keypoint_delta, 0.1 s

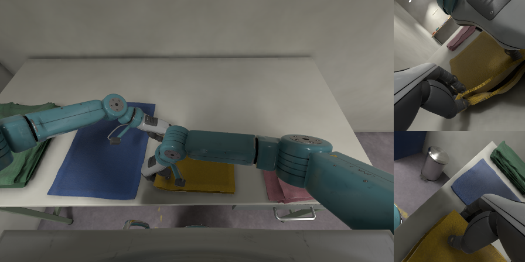R -117 609 204, 19 98 0, -98 19 0, 18, tips 15 32 124, 21 63 125, 4 65 125. L -115 589 336, 14 99 1, -99 14 -3, 0, tips 15 -42 122, 25 -56 125, 4 -57 125. Base. Head 0 57. Camera 1426, 0 84 54, 100 0 0

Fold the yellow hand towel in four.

R501502500488502500521496500t503524491i499485495m500492497 L500500500t503474487i494518492m501510495 B500500500
